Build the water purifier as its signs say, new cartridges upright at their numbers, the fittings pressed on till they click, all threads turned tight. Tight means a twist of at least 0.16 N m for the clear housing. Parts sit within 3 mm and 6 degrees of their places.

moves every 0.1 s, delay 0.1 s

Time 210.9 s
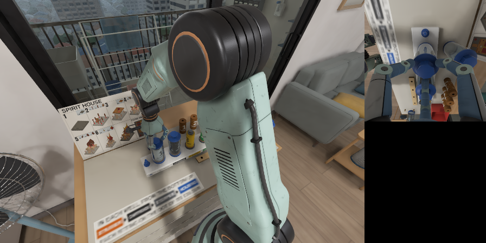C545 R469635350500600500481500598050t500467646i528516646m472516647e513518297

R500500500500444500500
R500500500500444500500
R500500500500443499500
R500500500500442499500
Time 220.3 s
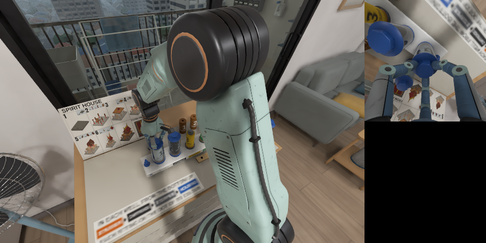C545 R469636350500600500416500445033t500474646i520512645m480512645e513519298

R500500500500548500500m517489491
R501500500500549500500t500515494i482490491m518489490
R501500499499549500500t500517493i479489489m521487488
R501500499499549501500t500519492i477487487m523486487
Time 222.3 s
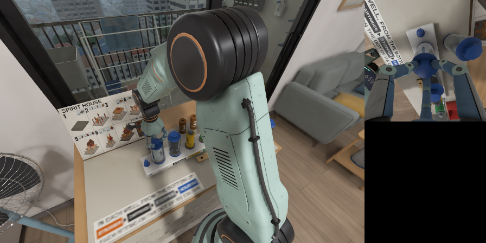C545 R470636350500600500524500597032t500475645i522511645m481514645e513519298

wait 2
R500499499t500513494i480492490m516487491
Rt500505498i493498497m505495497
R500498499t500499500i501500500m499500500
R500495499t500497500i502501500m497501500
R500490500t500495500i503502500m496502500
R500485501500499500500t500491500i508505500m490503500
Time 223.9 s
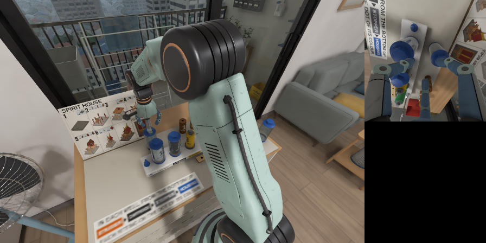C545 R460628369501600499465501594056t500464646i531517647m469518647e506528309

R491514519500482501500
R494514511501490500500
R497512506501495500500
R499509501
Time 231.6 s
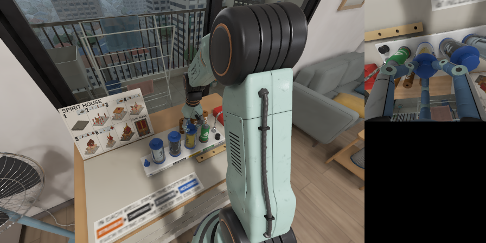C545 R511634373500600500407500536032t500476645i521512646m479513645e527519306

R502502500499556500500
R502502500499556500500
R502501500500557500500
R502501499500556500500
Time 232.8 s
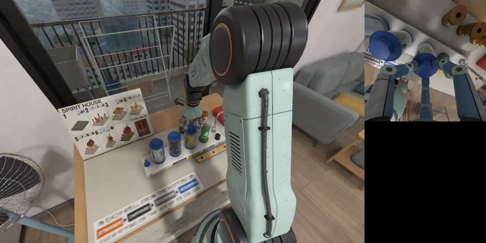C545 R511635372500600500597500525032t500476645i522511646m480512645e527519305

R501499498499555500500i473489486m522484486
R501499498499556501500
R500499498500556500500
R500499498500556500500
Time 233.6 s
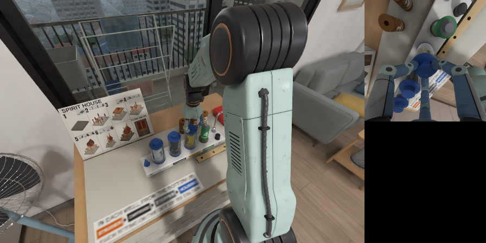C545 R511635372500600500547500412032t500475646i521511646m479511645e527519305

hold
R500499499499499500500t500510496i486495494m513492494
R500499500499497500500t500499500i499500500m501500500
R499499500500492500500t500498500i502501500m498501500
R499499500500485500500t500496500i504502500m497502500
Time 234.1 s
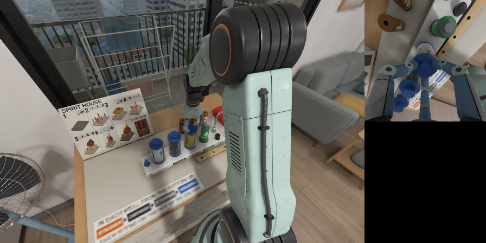C545 R511635373500600500550500413035t500474646i522512646m477512646e527519306

R500500500500469500500t500494500i506503500m495503500
R500500500500452500500t500494500i506504500m495504500
R500500500500445500500t500497500i504503500
R500500500500443500500m498502500
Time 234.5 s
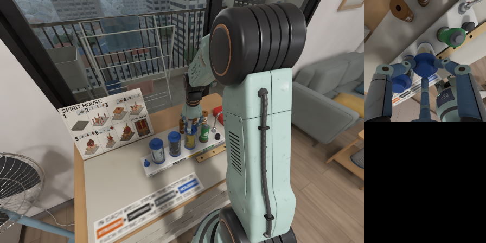C545 R511634373500600500588500452048t500467646i528516646m473515646e527519306

R500500500500443500500
R500500500501443500500t500500501
R500500500501442500500m500500501
R500500500500443500500
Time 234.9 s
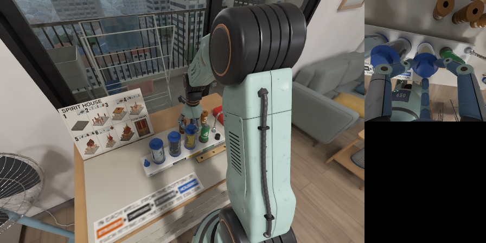C545 R511634373500600500593500536050t500467646i529516646m471516646e527519306

R500500500500443500500
R500500500500443500500
R500500500500444499500
R500500500500443499500
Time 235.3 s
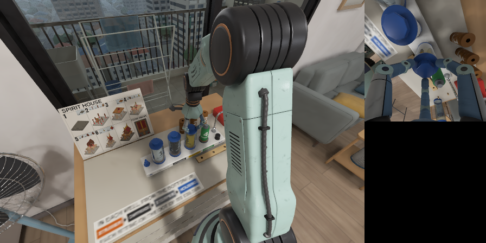C545 R511634373500600500534500594050t500467647i529516646m471516647e527519306

R500500500500442500500
R500500500500444500500
R500500500500444500500
R500500500500443500500
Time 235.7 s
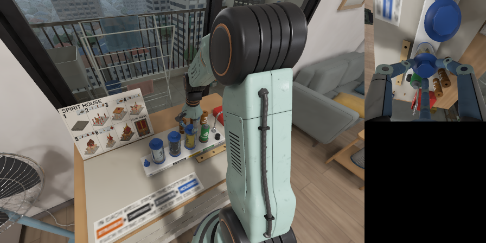C545 R511634373500600500450500587050t500467647i529516646m471516647e527519306

R500500500500442500500
R500500500500443500500
R500500500500443499500
R500500500501447499500
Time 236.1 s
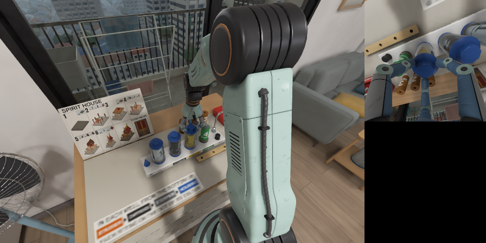C545 R511634373500600500402500518050t500467647i529516646m471516647e527519306

R500500500500467500500
hold
hold
hold
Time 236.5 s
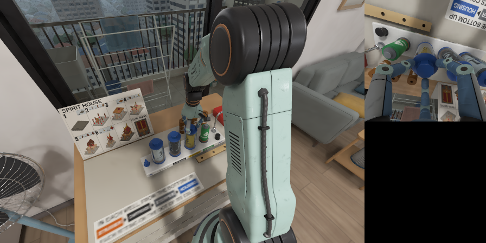C545 R511634373500600500402500478050t500467647i529516646m471516647e527519306

Rt500511500i490495501m510494500
hold
Rt500506499i494497500m506497499
Rt500502499
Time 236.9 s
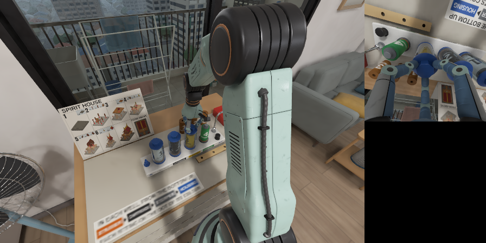C545 R511634373500600500402500478036t500474647i522513647m477513647e527519306

Rt500510496i489493494m512493494
Rt500518493i479488489m522487489
Rt500523489i473484484m528483483
hold
R500500500500512500500t500516493i481489490m521488489
R500500500500533500500i482490491m520488490
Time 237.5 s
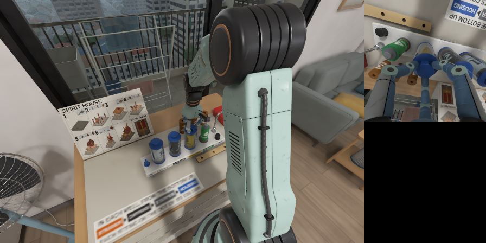C545 R511635373500600500401500486032t500476646i521512646m479513646e527519306

R500500500500548500500
R500500500500552500500t500517493i480489490m521487489
R500500500500553500500t500519492i477488488m523485487
R500500500500553500500t500521490i475486486m526484485
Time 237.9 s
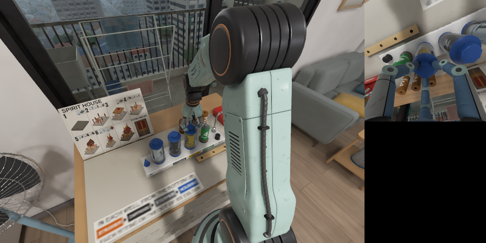C545 R511635373500600500418500557032t500476646i521512646m479513646e527519306

R500500500500554501500i474486485m527483484
R500500500500554501500t500522490
R500500500500554500500
R500500500500553500500
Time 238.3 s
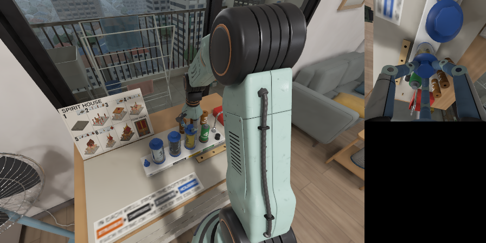C545 R511635373500600500485500599032t500477646i521512646m479513646e527519306

R500500500500554500500
R501500500500554500500
R501500500500553500500
R501500500500554501500
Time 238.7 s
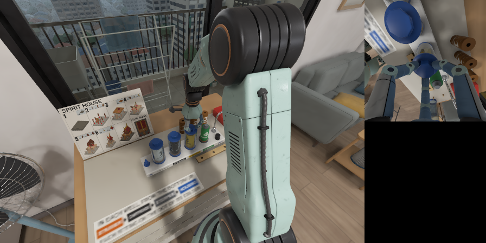C545 R511635373500600500561500579032t500477646i521512646m479513646e527519306

R501500500500554501500t500522489m526482484
R501500500500554500500
R500500500500554500500
R500500499500553500500
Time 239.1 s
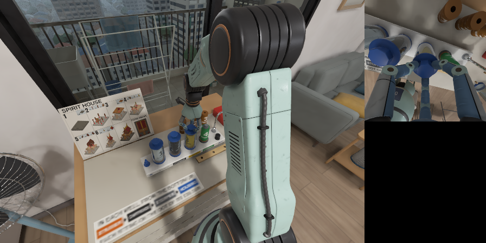C545 R511635373500600500599500510032t500476646i521512646m479512646e527519306

R501500499500553500500
R501500499500553500500
R500500499500554500500
R500500499500554500500
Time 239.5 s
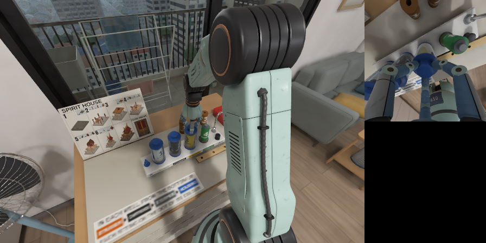C545 R511635373500600500576500435032t500476646i521512646m479512646e527519306

R500500499500541500500
R500500499500520500500
Ri473487485m525482484
hold
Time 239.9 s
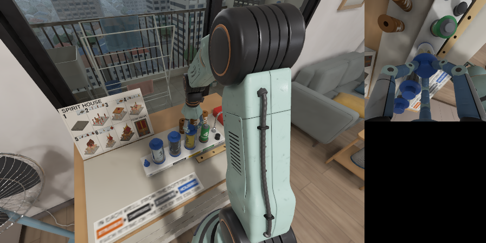C545 R511635373500600500547500412032t500476646i521512646m479512646e527519306

hold
R500500499500499500500t500511496i486493494m514490494
R500500499500497500500t500501500i500499500m501500500
R500500499500492500500t500498500i502501500m499501500
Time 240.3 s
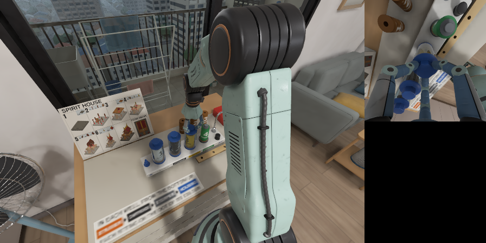C545 R511635373500600500547500412033t500476647i521512646m478512647e527519306

R500500499500485500500t500497500i504502500m497503500
R500500500500468500500t500493499i507504499m494504499
R500500500500452500500t500493499i506504500m494504500
R500500500500444500500i504502500m496502500
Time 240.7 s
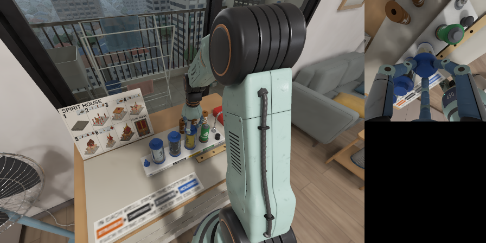C545 R511635373500600500582500443047t500468646i527516646m473516646e527519306

R500500500500443500500t500499500
R500500500500443500500
R500500500500443500500
R500500500500443500500
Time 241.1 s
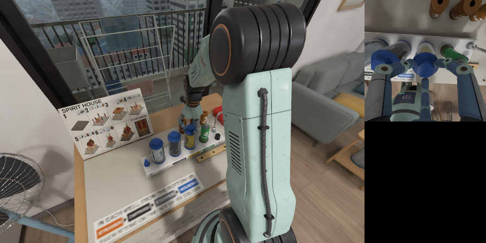C545 R511635372500600500597500526050t500467646i529516646m471516647e527519306

R500500501500444500500
R500500501501443500500
R500500500501442500500
R500500499500443499500
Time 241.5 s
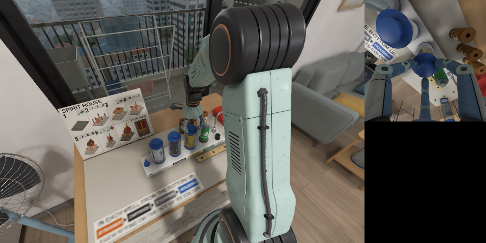C545 R511635373500600500543500590050t500467646i529516646m471516647e527519306

R500500500500444499500
R500500500500444500500
R500500500500443500500
R500500500500443500500
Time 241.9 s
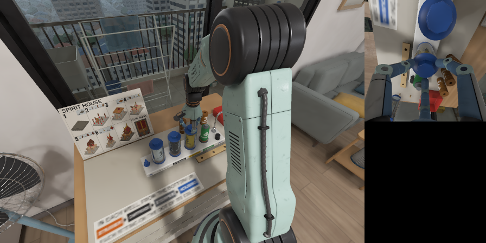C545 R511635372500600500460500592050t500467646i529516646m471516647e527519306

R500500500500442500500
R500500500500443499500
R500500500500443499500
R500500500500443500500
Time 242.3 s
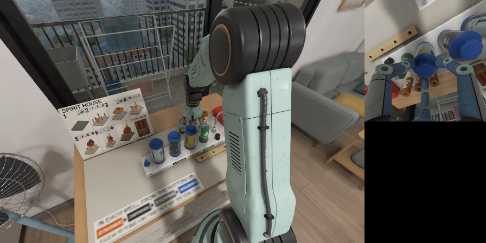C545 R511635372500600500404500528050t500467646i529516646m471516647e527519306

R500500500500447500500
R500500500500468500500
R500500500500489500500
hold
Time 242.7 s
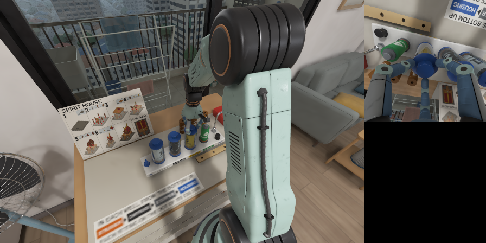C545 R511635373500600500402500478050t500467646i529516646m471516647e527519306

hold
Rt500505500i495498500m505497500
Rt500503500i498499500m503499500
Rt500508497i489494496m511494496
Rt500505500i496498500m504498500
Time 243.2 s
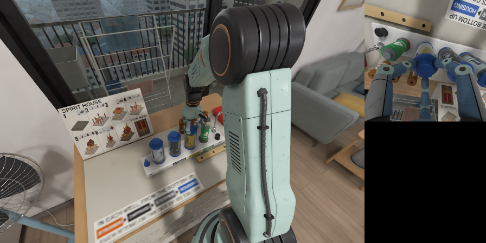C545 R511635372500600500402500478043t500471646i526515646m475515646e527519306

Rt500503501m500500501
R500500500t500498501i500500501m501500500
Rt500507497i489494495m512493495
Rt500515493i480488490m522488489
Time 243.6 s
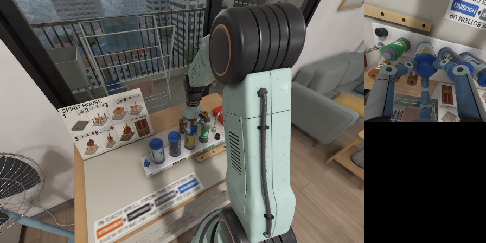C545 R511635373500600500402500479035t500474646i522512646m477513646e527519306

R500501500500503500500t500513495i483490492m518489491
R500500500500520500500t500511496i484492493m517491492
R500500500500539500500t500511495i484492492
R500500500500548500500t500512495i483492492m517490491
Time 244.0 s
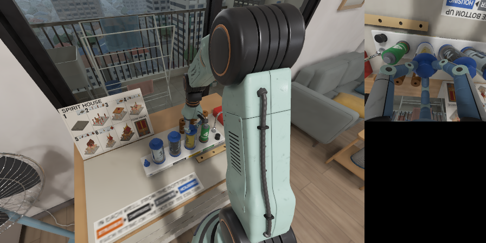C545 R511635373500600500400500509033t500475645i521511645m479513645e527519306

R500500500500549500500t500513494i481491490m518488490
R500500500500549500500t500515493i479490489m521487488
R501500500500549500500t500517492i477489487m523486486
R501500500500550501500
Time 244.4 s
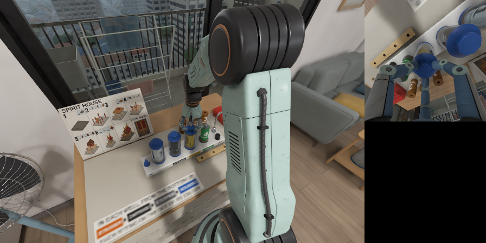C545 R511635373500600500433500574032t500476645i521511645m479513645e527519306

R500500500500549501500m523486487
R500500500500549500500
R501500500500547500500
R501500500500540500500
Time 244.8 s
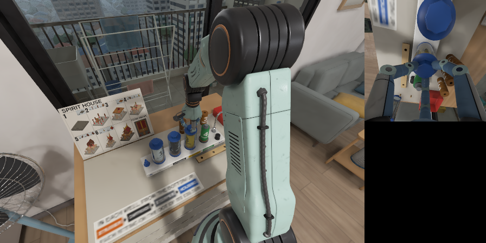C545 R511636373500600500500500600032t500476645i521511645m479513645e527519306

R500500500500530500500
R500500500500525500500
R501500499500524500500
R501500499500524500500
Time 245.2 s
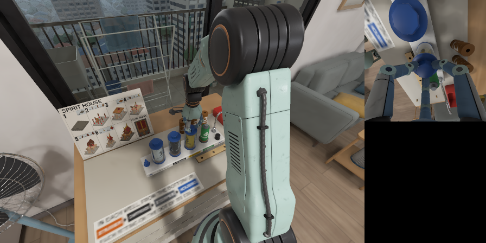C545 R511636373500600500540500591032t500476645i522510645m480513645e527519306

R500500500500524500500t500516493i475491487m521484487
R500500500500524501500
R500500500500523501500i473493487m519483488
R500500500500518500500
